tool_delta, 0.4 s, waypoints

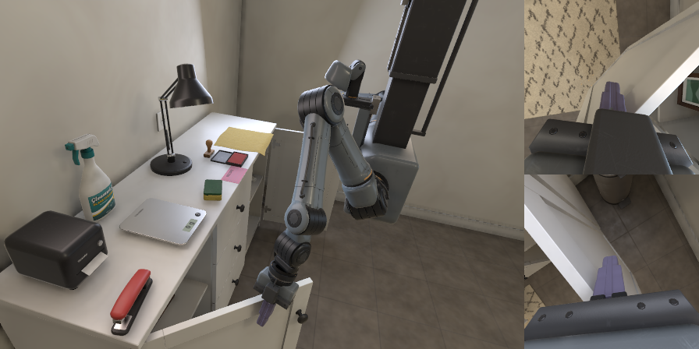R 347 696 1687, -29 94 18, 59 2 81, 0. L 67 696 462, -25 93 -28, -86 -8 51, 0. Base. Camera 1439, 5 51 86, 100 -9 0

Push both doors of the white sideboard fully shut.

R472417492507504496500 L457578489477488501500 B500500500
